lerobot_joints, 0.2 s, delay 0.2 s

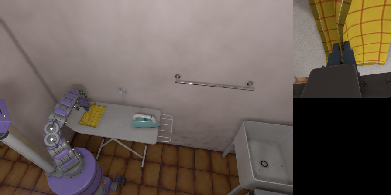R joints -49 18 28 15 -35 19 20, 595 159 968, 1 0 -100, -2 -100 0, 8. Torso joints 184. Base. Camera -303 -653 2419, 61 14 -78, 18 -98 -3
{"j1.pos": -49.0, "j2.pos": 18.0, "j3.pos": 27.9, "j4.pos": 14.8, "j5.pos": -35.1, "j6.pos": 19.3, "j7.pos": 20.2, "grip.pos": 8, "t1.pos": 183.7, "forward.pos": 0.0, "left.pos": 0.0, "turn_left.pos": 0.0}

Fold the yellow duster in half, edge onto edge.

{"j1.pos": -42.1, "j2.pos": 14.2, "j3.pos": 28.1, "j4.pos": 15.7, "j5.pos": -42.4, "j6.pos": 21.8, "j7.pos": 18.5, "grip.pos": 9, "t1.pos": 183.7, "forward.pos": -0.1, "left.pos": 0.0, "turn_left.pos": 0.0}
